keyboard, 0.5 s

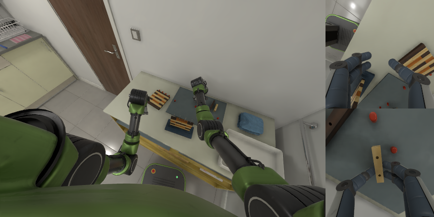R 305 753 571, 0 100 1, -94 0 -34, 12, tips 0 -16 145, 12 13 147, -12 13 147. L -122 645 412, 0 100 0, -5 0 100, 35, tips 0 27 145, 12 -25 146, -12 -25 147. Base. Camera 800, 0 84 54, 100 0 0

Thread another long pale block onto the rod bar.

R> a64 r81 s63 q15 x12 L> x1
